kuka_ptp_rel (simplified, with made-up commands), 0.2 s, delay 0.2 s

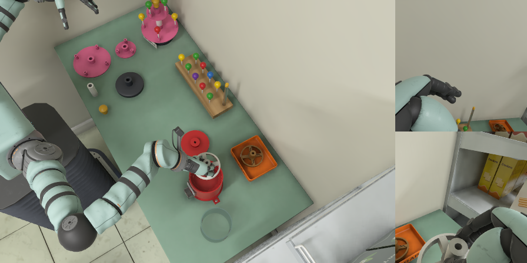R joints 56 119 -56 116 84 -71 142, 444 -546 265, 50 9 -86, 19 -98 1, 17, tips 13 24 104, 18 54 105, 3 54 105. L joints 94 44 -23 113 -134 97 -105, 405 -27 523, -6 -85 -53, -100 8 -2, 81, tips 13 10 103, 18 -89 104, 3 -89 105. Torso joints 266. Camera 201 -787 1335, 25 30 -92, 75 -66 0

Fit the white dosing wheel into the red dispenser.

R: PTP_REL {A1 -0.53, A2 -0.36, A3 -0.32, A4 0.37, A5 -1.17, A6 0.01, A7 0.90}
R: GRIP(1.7)
